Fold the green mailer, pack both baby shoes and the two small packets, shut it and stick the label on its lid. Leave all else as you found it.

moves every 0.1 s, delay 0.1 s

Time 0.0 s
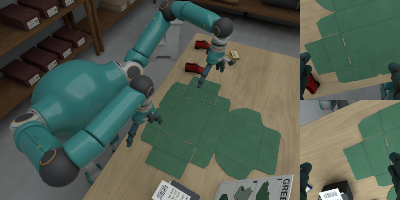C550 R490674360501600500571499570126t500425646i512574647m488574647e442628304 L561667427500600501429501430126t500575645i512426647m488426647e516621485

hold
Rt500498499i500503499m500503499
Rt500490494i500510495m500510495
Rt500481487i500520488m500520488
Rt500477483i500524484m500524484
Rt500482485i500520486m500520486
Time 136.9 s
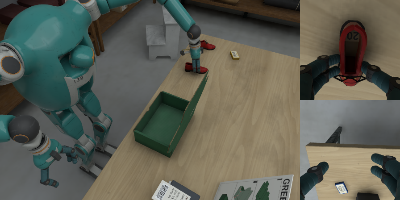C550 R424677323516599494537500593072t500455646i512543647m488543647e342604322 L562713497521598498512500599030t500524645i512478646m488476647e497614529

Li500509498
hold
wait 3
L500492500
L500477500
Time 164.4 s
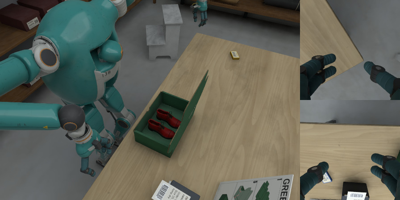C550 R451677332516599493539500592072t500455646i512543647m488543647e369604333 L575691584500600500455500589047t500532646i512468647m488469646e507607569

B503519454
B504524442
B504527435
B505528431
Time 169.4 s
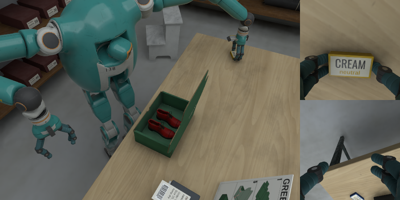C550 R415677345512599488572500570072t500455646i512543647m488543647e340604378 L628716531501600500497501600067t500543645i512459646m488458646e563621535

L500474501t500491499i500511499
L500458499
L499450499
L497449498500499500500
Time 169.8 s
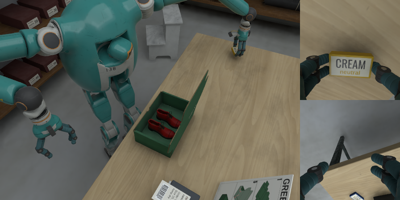C550 R415677346512599488572500570072t500455646i512543647m488543647e340604378 L628703531501600500497500600065t500542645i512461646m488460646e560612540

L493454494500498500500
L482470483500495500500
L469487472500492500500
L463497467500490500500
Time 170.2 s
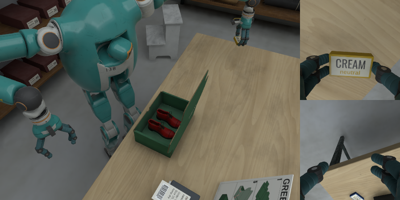C550 R415677346512599488572500570072t500455646i512543647m488543647e340604378 L622687526501600500492500600065t500542645i512461646m488460646e553605549

L463500466499490499500
L463501466499490499500
L462501466499490500500
L462500466499490500500
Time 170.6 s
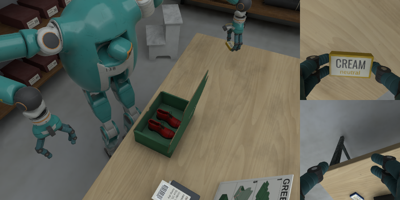C550 R415677346512599488572500570072t500455646i512543647m488543647e340604378 L606687510503600499477501597065t500542645i512461646m488460646e550603554

L462500466499490500500
L462501466499490500500
L462501466499490500500
L463501466499490500500
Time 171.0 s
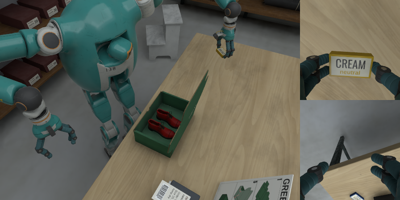C550 R415677346512599488572500570072t500455646i512543647m488543647e340604378 L590687494504600498463503593065t500542645i512461646m488460646e550602553

L463501466499490500500
L462500466499490500500
L462500466499490500500e509497479
L462500466499490500500e511496474
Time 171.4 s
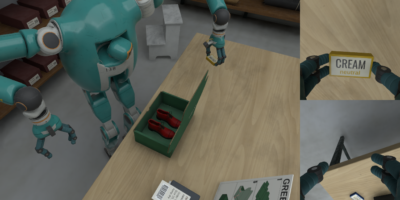C550 R415677346512599488572500570072t500455646i512543647m488543647e340604378 L575687479505600498450504586065t500542645i512461646m488460646e555602546

L463500466499490499500e512499470
L463502467499490500500
L463500466499490500500
L462500465499490500500
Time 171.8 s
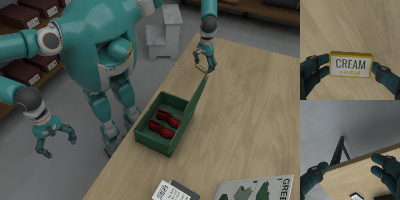C550 R415677345512599488572500570072t500455646i512543647m488543647e340604378 L559687463506600497438506578065t500542645i512461646m488460646e560602532

L462501466499490500500
L462500466498490500500
L462500466498490499500e502498451
L463500466498490499500e498498448
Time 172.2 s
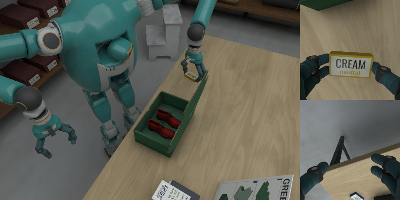C550 R415677345512599488572500570072t500455646i512543647m488543647e340604378 L543687447507600496427508568065t500542645i512461646m488460646e564602511

L463500466499490500500e495500448
L463501466499490500500e491502448
L462501466498490500500e487502449
L462500466498490500500e484502451
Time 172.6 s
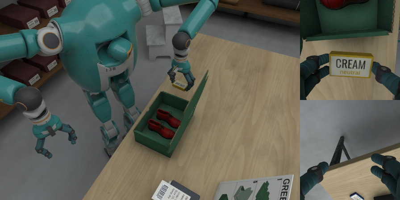C550 R415677345512599488572500570072t500455646i512543647m488543647e340604378 L528687431509600496418509556065t500542645i512461646m488460646e561602488

L465501469498491500500e483503455
L478500480499494500500
hold
L500499500
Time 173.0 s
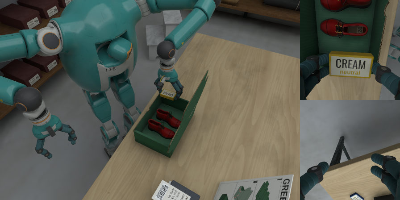C550 R415677345512599488572500570072t500455646i512543647m488543647e340604378 L516687420510599496412510547065t500542645i512461646m488460646e557603475

hold
hold
L500500500
L500499500
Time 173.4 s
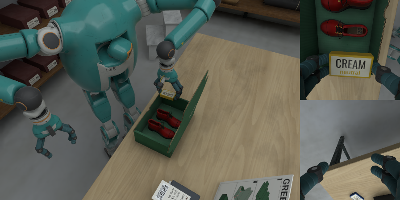C550 R415677345512599488572500570072t500455646i512543647m488543647e340604378 L516687420509599495412510547065t500542645i512461646m488460646e557603475

L501499500
hold
hold
hold
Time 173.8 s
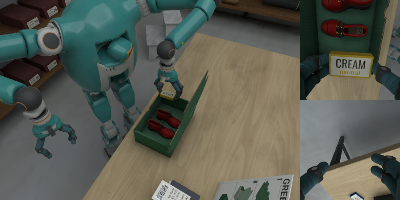C550 R415677346512599488572500570072t500455646i512543647m488543647e340604378 L517687420509599495412510547065t500542645i512461646m488460646e557603475

L506518495
L512536491
L512543493
L509540495
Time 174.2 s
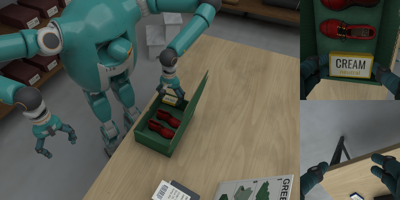C550 R415677345512599488572500570072t500455646i512543647m488543647e340604378 L520699418509599496412510547065t500542645i512461646m488460646e558611473

L506535497e499520494
L504529498e498516495
L503523497499500500500e498513497
L503518498e499511498
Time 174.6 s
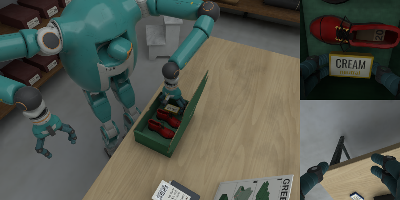C550 R415677346512599488572500570072t500455646i512543647m488543647e340604378 L523713416509599496412510547065t500542645i512461646m488460646e557619471

L502509499
hold
Lm500506500
hold
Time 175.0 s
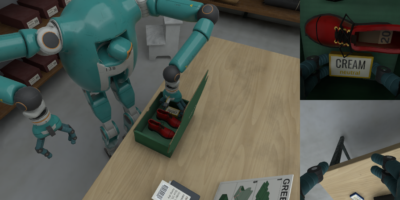C550 R415677346512599488572500570072t500455646i512543647m488543647e340604378 L523714416509600495412510547065t500542645i512461646m488460646e557620471

Rt500496500i500505500m500505500 Lt500493500i500507500m500505500
Rt500488500i500512500m500512500 Lt500498500i500502500m500501500
Rt500489500 Lt500501500i500499500m500499500
Lt500502500i500498500m500498500
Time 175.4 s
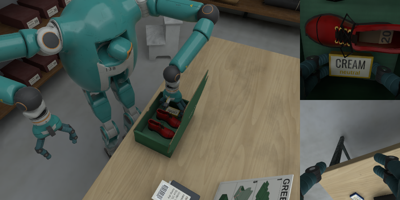C550 R415677346512599488572500570090t500446646i512553647m488553647e340604378 L523714416508600495412510547066t500542645i512459646m488459647e557620471

Lt500504500i500497500m500497500
Lt500504500i500497500m500497500
hold
Lt500505501
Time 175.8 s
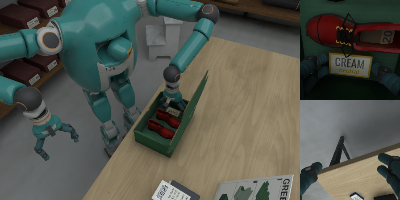C550 R415677346512599488572500570094t500444646i512555647m488555647e340604378 L523714416509600495412510547071t500544645i512456646m488456647e557620471

Lt500506501
hold
R499500498500501500500 L499501501t500507501
R493503492501508500500 L499492501t500507500
R486505485503515499500 L499479501t500507500
R483506482503518499500 L498465500t500500499i500499500
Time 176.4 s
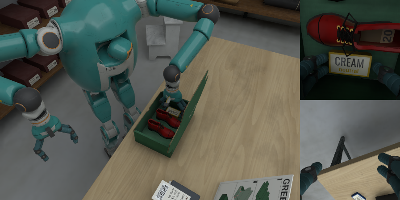C550 R413678343511599488577499564095t500444646i512555647m488555647e339604378 L523712416509600495412510547077t500549645i512456646m488456647e558618472

R482506482503518500500 L496459502t500497500
R483506483503518500500 L492456506t500496500e499471507
R484506483503518500500 L489456510501502500500
R484505484503518500500 L495463517501510499500
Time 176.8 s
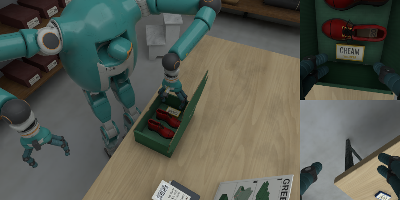C550 R406680335509599491591496540095t500443646i512555647m488555647e339604378 L521694418509599495412511547075t500547645i512455646m488456647e558606475

R484505485503518500500 L505473525501520499500
R485506485503518500500 L519483528502528499500
R485506484502518500500 L529492528502533498500
R484505484502518501500 L533496528502535498500e511495547
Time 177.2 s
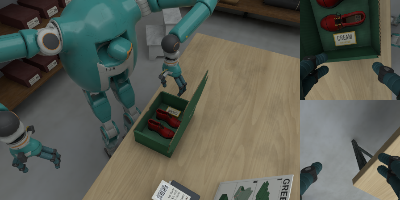C550 R400682328507600493599494514095t500443646i512555647m488555647e339607377 L524683428509599493433511573074t500547645i512455646m488456647e562601491

R484505485502518501500 L534496528502535497500
R484505485502518500500 L533495528502535497500
R484506484502518500500 L533496529502536497500
R485505484502518501500 L534495528502536496500
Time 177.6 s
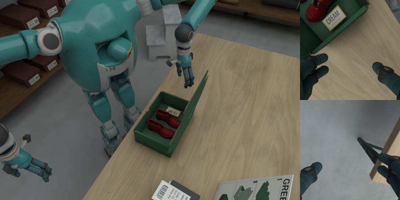C550 R393685320505600495599494486095t500443646i512555647m488555647e340610376 L538682441509599491479511597074t500547645i512455646m488456647e563600513

R485505484502519502500 L534495528502536496500
R484505484502519501500 L533495528502535496500
R484506485502518501500 L533495528502535496500
R484506484501518502500 L533495529502536496500
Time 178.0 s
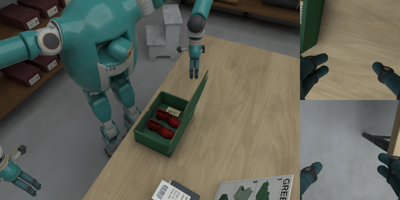C550 R386687313503600498591496459095t500443646i512555647m488555647e341615373 L552679454510599488531508595074t500547645i512455646m488456647e559601534

R484506484501518502500 L533495528502536495500
R484505484501518501500 L534495528502536495500
R486505485501517501500 L531496526502533495500
R491503491501510501500 L519497516501521497500
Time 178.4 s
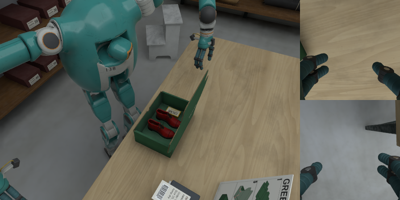C550 R380689306501600500576499435095t500443646i512555647m488555647e344620370 L566677468510599486575502566074t500547645i512455646m488456647e552601549

R497501497500503501500 L506499506
L501500500
hold
R500500500500500500500
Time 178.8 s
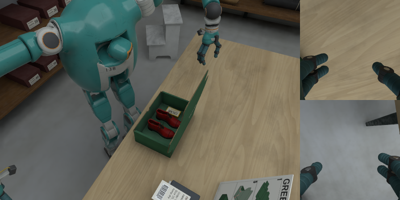C550 R378690304500600500572500431095t500443646i512555647m488555647e344621370 L569677470509598485583501556074t500547645i512455646m488456647e552601550

hold
B500499503
B500497512
R500500500 B501494525
B502490538
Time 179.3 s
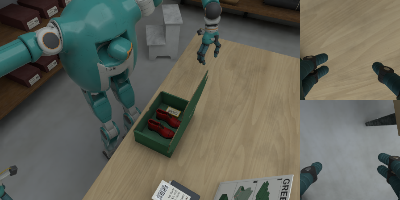C550 R382690303500600500574500433095t500443646i512555647m488555647e347621366 L569677473510598486581500558074t500547645i512455646m488456647e548601553

B503487550
B503485559
B503483566
B504482572
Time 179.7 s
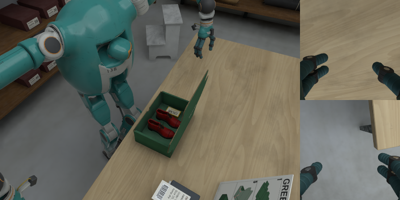C550 R407690292500600500584500445095t500443646i512555647m488555647e364621347 L564677490512598487571500570074t500547645i512455646m488456647e529601567

B504482575
B504482576
B504482573
B504482568
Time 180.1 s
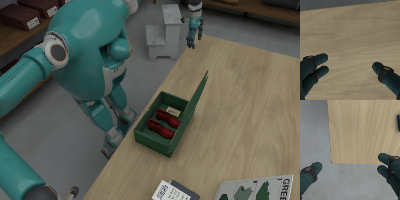C550 R445690284500600500594500466095t500443646i512555647m488555647e391621328 L554677512515598490553500585074t500547645i512455646m488456647e502601579

B503484562
B502487553
B502490543
B501493531
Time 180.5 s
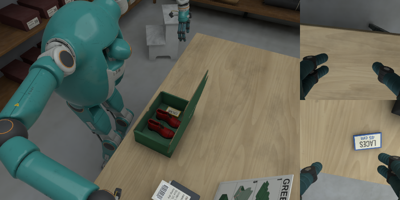C550 R475690283500600500599500483095t500443646i512555647m488555647e413621319 L542677527516598493537500593074t500547645i512455646m488456647e481601584

B501496517
hold
hold
hold
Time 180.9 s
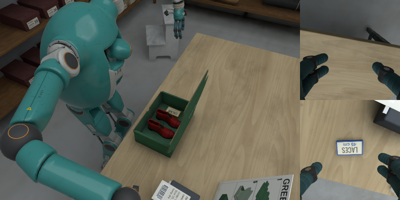C550 R483690284500600500599500487095t500443646i512555647m488555647e417621317 L538677531516598494533500594074t500547645i512455646m488456647e477601585

hold
hold
R500522500
R499543500
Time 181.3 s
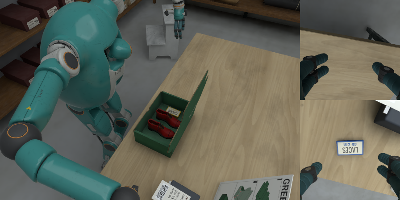C550 R483690284500600500599500487095t500443646i512555647m488555647e417622317 L538677531516598494533500594074t500547645i512455646m488456647e477601585

R499550500500501500500
R500544499
R500537500
R499530500
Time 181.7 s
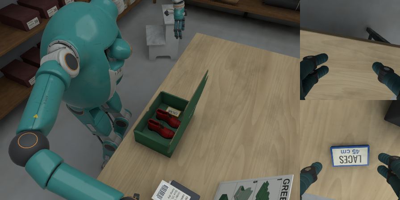C550 R483711284500600500599500486095t500443646i512555647m488555647e419632317 L538677531516598494533500594074t500547645i512455646m488456647e477601585

R499516500
R499507500
Ri500501500m500501500
hold
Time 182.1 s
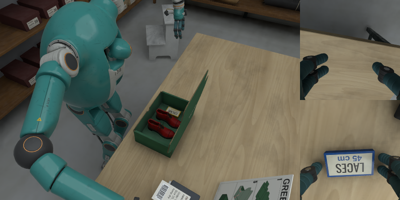C550 R483715284502600500599498486095t500443646i512555646m488555646e419634317 L538677532516598494533501594074t500547645i512455646m488456647e477601585

Rt500507500i500495501m500495501
Rt500506500i500494500m500494500
hold
Ri500494500m500494500
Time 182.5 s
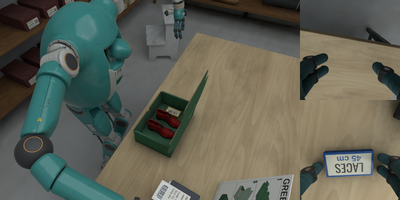C550 R483715284502600500599498486091t500445645i512553646m488553646e420634317 L538677532516598494533501594074t500547645i512455646m488456647e477601585

Ri500493501m500494501
Rt500505500m500493501
Rt500500501i500493501
hold
Rt500499500
Ri500494500m500494500
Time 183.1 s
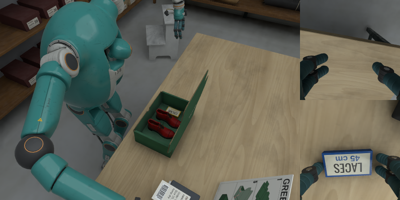C550 R484715284502600500599498486087t500446646i512551646m488550646e420634317 L538677531516598494533500594074t500547645i512455646m488456647e477601585

hold
hold
Ri500494500m500494500
Ri500494501
Ri500494501m500494501
R496506501i500494501m500494501
Rm500494501
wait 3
Ri500499500
Rt500502500m500499500
Rt500507500i500496500m500496500
Rt500510500i500493500m500493500
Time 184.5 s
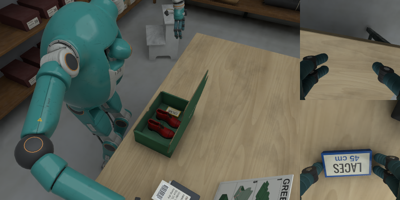C550 R484715284502600499599498486085t500446645i512548646m488548646e419634317 L538677531516598494533500594074t500547645i512455646m488456647e477601585

Rt500512500i500491500m500491500
Rt500510500i500491500m500490500
R497504501t500509500i500491500
R497491501m500490500
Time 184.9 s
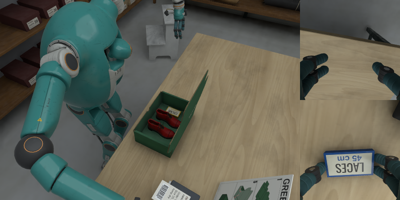C550 R483715284502600499599498486077t500453645i512546646m488546646e419634317 L538677531516598494533500594074t500547645i512455646m488456647e477601585

R498474500i500491500
R501456499t500509500
R501448501
R501449506500501500500
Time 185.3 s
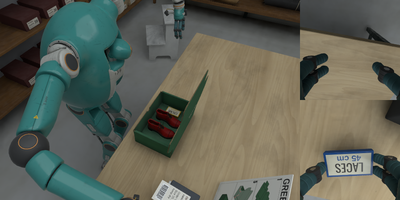C550 R483702284500600500599499486075t500452645i512544646m488544646e417625317 L538676531517598494533500594074t500547645i512455646m488456647e477601585

R503455514500502500500
R505473530500503500500
R508490544500505499500
R509499552500506499500
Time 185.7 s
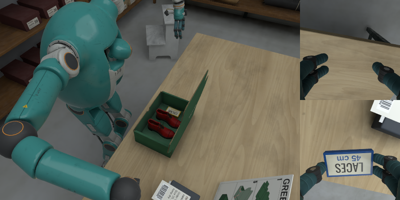C550 R484686294501600499599499483075t500452645i512544646m488544646e413616318 L538677531516598494533500594074t500547645i512455646m488456647e477601585

R510501553500506499500
R510501552500505498500
R510501552500505498500e503496500
R510500553500506498500
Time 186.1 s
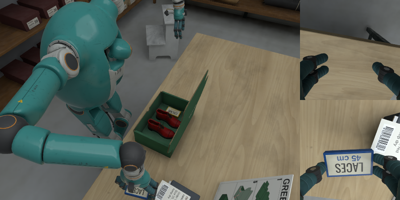C550 R487686317503600498597496475075t500452645i512544646m488544646e412613318 L538677531516598494533500594074t500547645i512455646m488456647e477601585

R510500553500506499500
R509501553500506499500
R510501552500506498500
R510500552500505498500
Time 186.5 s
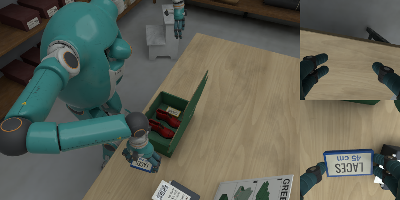C550 R490687340505600497594494466075t500452645i512544646m488544646e418619317 L538677531516598494533500594074t500547645i512455646m488456647e477601585

R509500552500505499500
R509501553500506499500
R510501553500506498500
R510501552500505498500
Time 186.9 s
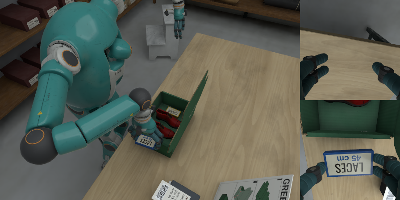C550 R493687363508600496591491459075t500452645i512544646m488544646e433631319 L538677531516598494533500594074t500547645i512455646m488456647e477601585

R509500549500505499500
R505500530
R501500510
hold
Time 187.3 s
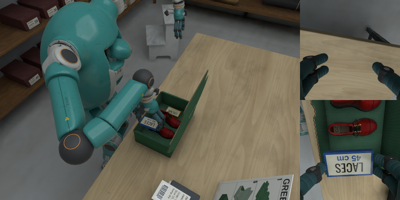C550 R495687380509599495588490454075t500452645i512544646m488544646e446638323 L539677531516598494533500594074t500547645i512455646m488456647e477601585

hold
hold
hold
R501500500
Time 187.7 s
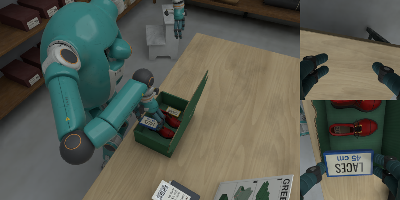C550 R495687380509599495588490454075t500452645i512544646m488544646e446638323 L538677531516598494533500594074t500547645i512455646m488456647e477601585

hold
hold
hold
R507518497500501500500
R513536494
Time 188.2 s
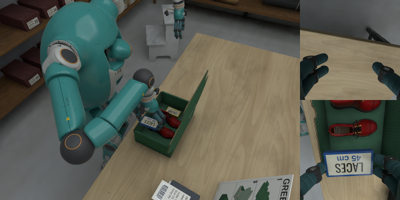C550 R496687379509599495588490454075t500452645i512544646m488544646e446640323 L538677531516598494533500594074t500547645i512455646m488456647e477601585

R511544494
R508541495
R505535497500500499500
R504529498
